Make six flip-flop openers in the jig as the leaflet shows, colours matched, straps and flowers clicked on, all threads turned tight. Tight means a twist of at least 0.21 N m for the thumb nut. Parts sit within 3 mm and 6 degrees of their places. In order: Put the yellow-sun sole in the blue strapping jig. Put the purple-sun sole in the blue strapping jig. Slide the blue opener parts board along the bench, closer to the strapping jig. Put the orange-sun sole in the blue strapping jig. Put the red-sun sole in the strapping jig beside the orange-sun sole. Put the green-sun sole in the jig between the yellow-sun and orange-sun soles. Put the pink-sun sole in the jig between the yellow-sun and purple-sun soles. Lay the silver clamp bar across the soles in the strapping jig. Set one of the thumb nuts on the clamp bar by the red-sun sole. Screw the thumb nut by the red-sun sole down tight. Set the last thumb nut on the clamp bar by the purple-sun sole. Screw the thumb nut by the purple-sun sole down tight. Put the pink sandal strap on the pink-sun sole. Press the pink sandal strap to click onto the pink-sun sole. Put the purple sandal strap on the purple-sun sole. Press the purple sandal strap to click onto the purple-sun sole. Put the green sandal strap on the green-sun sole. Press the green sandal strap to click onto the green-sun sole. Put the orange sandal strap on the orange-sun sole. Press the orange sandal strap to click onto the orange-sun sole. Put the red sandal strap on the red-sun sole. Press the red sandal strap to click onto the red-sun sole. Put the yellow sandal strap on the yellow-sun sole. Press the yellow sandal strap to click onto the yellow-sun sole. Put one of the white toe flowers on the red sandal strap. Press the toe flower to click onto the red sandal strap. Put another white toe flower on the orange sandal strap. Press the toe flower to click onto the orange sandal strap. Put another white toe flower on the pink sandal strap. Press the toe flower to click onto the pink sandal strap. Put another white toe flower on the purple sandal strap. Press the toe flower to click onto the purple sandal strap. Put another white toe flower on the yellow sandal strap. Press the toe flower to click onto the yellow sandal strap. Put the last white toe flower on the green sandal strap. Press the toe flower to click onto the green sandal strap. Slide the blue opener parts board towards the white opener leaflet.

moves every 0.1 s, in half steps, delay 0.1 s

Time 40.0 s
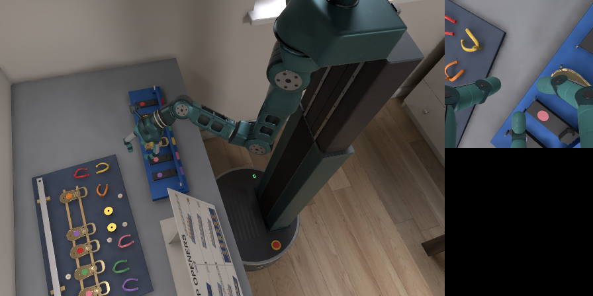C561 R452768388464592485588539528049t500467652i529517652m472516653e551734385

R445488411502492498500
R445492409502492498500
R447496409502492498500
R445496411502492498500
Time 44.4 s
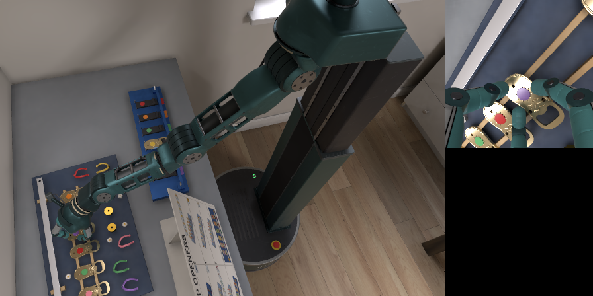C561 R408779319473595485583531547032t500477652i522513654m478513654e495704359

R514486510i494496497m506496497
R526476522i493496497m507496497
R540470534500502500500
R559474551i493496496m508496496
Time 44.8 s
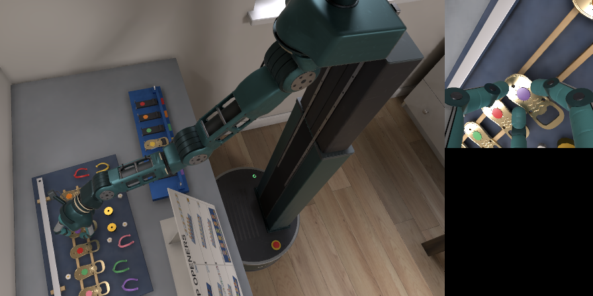C561 R411776321473595485583531547032t500477652i522513654m478513653e501711362

R573478563500504502500i492495496
R581484569m508495496
R583488571502504500500i491495496m509495496
R583492571502504500500
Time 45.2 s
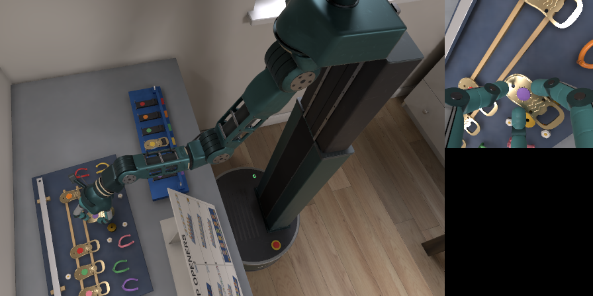C561 R425772333472595485583532545032t500477652i522513653m478513653e519725371

R581494571i490494495
R583498571500502500500m510494496
R581498571500504500500i489494495
R583500571500504500500
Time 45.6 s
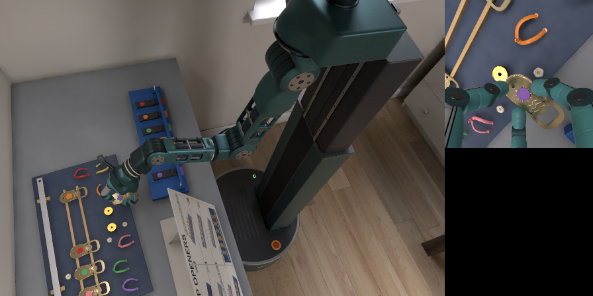C561 R443770348471595486584532543032t500477652i522513653m478513653e538732380

R581502569500504500500i489493495m511493495
R581506569502504500500i488493495m512493495
R575508565
R563512555500502500500i487493494
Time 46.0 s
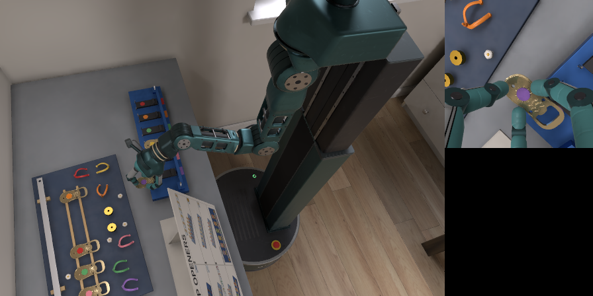C561 R460770363470595487585533541032t500477652i522513653m478513653e557734384

R546514539500502500500m513492494
R522508518i487492494
Ri486492494m514492494
hold
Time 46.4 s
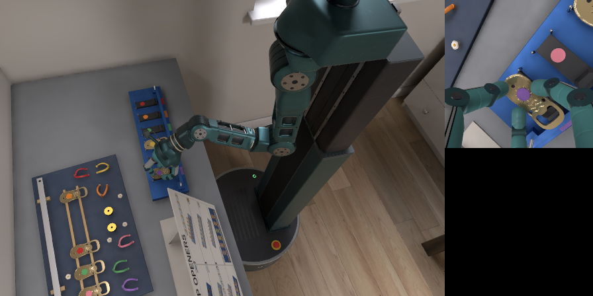C561 R471773371469594487586533540032t500477652i522513653m478513653e569733384

Ri485492493m515492493
hold
R498504500i485491493m516491493
R496512498502498500500i484491493
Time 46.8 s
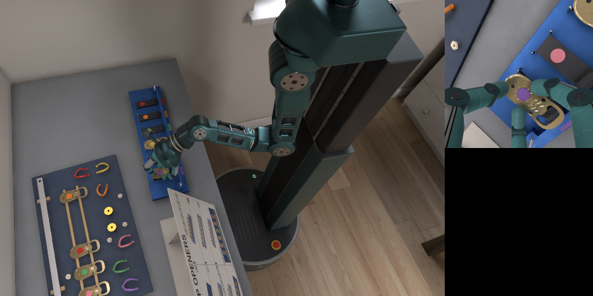C561 R470773371470594488586533540032t500477652i522513653m478513653e568733384

R496518498504498500500i484491492
R500520500i483490492m517490492
R500514500t500494500i489494493m511493493
R500510500t500489500i494496494m507496493
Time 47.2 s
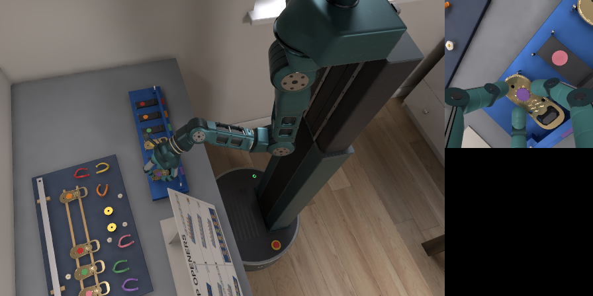C561 R470775371470595489585532541032t500477652i522512653m478513653e568733384

Rt500491500i495497494m505497494
Ri496498495m504498495
Ri497498497m503498497
Ri498499498m502499498
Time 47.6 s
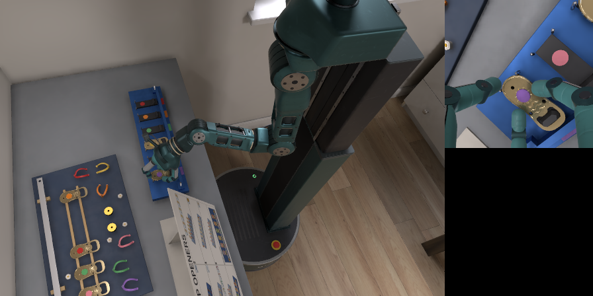C561 R470777371470595489585532541040t500467652i523513650m477513650e568733384

Ri499499499m501499499
Ri500500501m501500500
Ri501501501m499500501
Ri502501502m498501501
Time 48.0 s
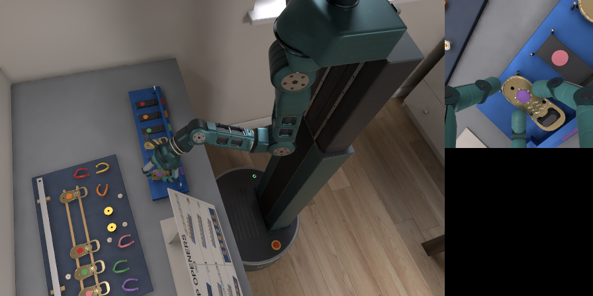C561 R470777371470595489585532541041t500467652i523513649m477513649e568733384

Ri504503502m495503502
Ri505503502m495503502
Rm496502502
R498486498t500505500i496498501m503498501
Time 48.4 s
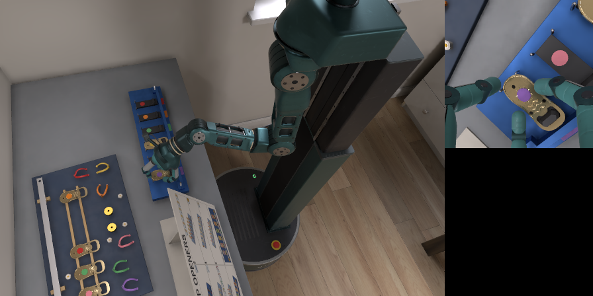C561 R470777371470595489585532541046t500467652i527515651m473515651e568733384

R492460494t500511500i491495501m509495501
R478436486500500498500t500506500i496498500m504498500
R460424474502498496500t500507498i491495497m509495497
R442422461504496492500t500502500i498499500m502499500
